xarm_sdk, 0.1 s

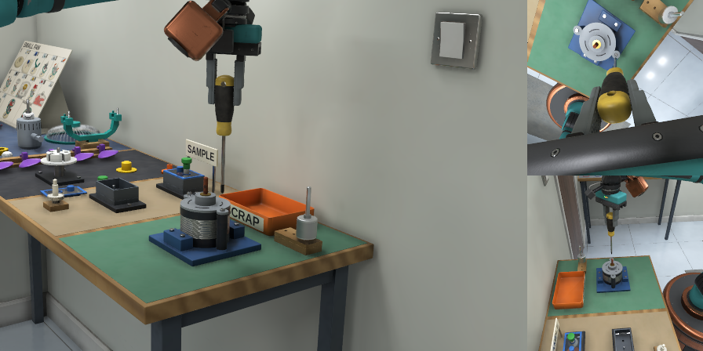R 647 -153 282, 0 0 -100, 43 -90 0, 31. Camera -278 -803 442, 83 51 -25, 53 -85 4
arm.set_servo_cartesian([646.5, -153.5, 282.1, -179.8, 0.0, 25.8])
arm.set_gripper_position(243)

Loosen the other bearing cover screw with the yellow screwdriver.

arm.set_servo_cartesian([646.8, -154.3, 267.8, -179.8, 0.0, 25.9])
arm.set_gripper_position(174)
